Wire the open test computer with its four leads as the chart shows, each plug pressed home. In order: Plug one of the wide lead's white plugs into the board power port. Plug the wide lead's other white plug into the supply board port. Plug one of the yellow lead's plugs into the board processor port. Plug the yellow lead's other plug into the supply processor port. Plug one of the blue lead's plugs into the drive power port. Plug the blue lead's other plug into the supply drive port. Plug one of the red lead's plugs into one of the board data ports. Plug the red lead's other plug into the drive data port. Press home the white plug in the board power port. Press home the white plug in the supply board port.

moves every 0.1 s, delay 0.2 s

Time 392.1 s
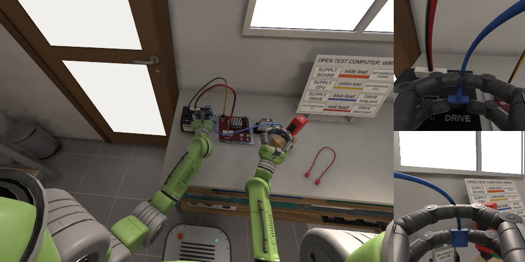C555 R583633344547474584587500451000t519491629i518500630m482517630r482482630e546643215 L507658387509532594600499491000t518509631i518495632m482482630r482517630e459642263

L500502502494500501500
L500502501
hold
hold
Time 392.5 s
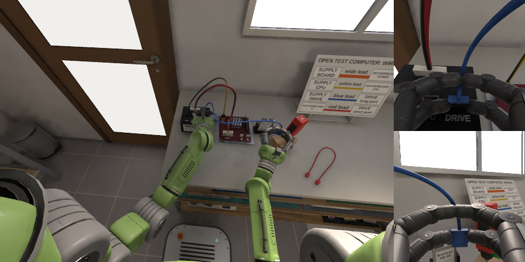C555 R583633344547474584587500451000t519491629i518500630m482517630r482482630e546643214 L507658387508542591600500492000t518509631i518495632m482482630r482517629e461640265

hold
hold
hold
hold
hold
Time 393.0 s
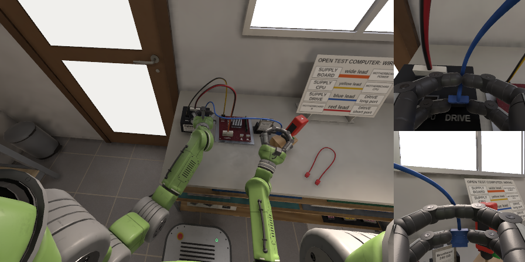C555 R583633344547474584587500451000t519491629i518500630m482517630r482482630e546643214 L507658387508542591600500492000t518509631i518495632m482482630r482517629e461640266

hold
hold
hold
hold
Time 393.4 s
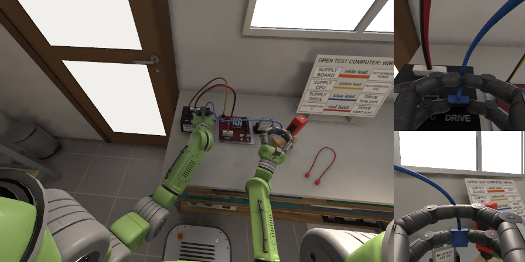C555 R583633344547474584587500451000t519491629i518500630m482517630r482482630e546643214 L507658387508542591600500492000t518509631i518495632m482482630r482517629e461640266

hold
hold
hold
hold
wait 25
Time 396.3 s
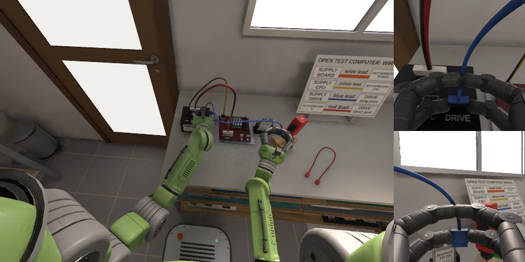C555 R583633344547474584587500451000t519491629i518500630m482517630r482482630e546643214 L507658387508542591600500492000t518509631i518495632m482482630r482517629e461640266

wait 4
L500502501497500500500
L500502502494500500500
L500503503490500501500
L500503503488500501500
L501503503488500501500
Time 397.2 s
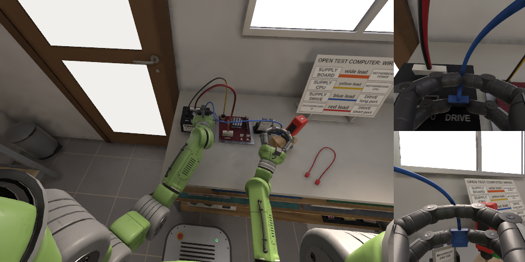C555 R583633344547474584587500451000t519491629i518500630m482517630r482482630e546643214 L507658387508545589600499492000t518509631i518495632m482482630r482517629e462639267

L501503503488500501500
L500504502488500501500
L500504502490500501500
L500504502492500500500
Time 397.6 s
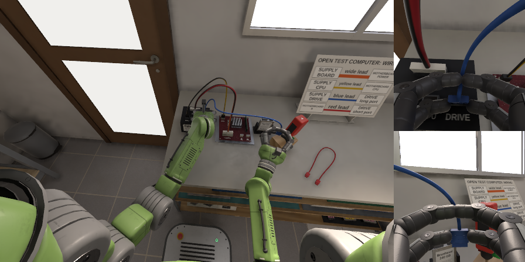C555 R583633344547474584587500451000t519491629i518500630m482517630r482482630e546643214 L508659388507561579600500492000t518509631i518495632m482482630r482517629e465635273

L500504501494500500500r500472481
L500504500496500500500
hold
hold
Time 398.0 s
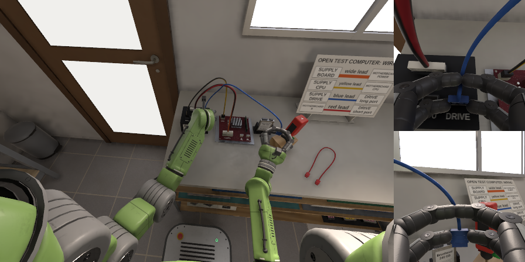C555 R583633344547474584587500451000t519491629i518500630m482517630r482482630e546643214 L507659389507569572600500491000t518509631i518495632m482482630r482517629e466632277

hold
hold
hold
hold
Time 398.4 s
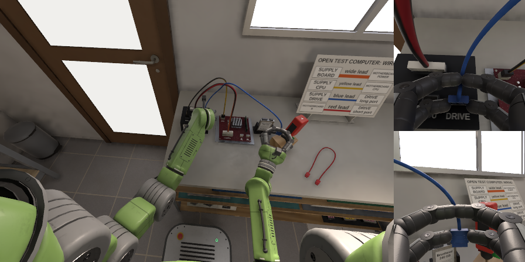C555 R583633344547474584587500451000t519491629i518500630m482517630r482482630e546643214 L507659388506569572600500491000t518509631i518495632m482482630r482517629e467632278

hold
hold
hold
hold
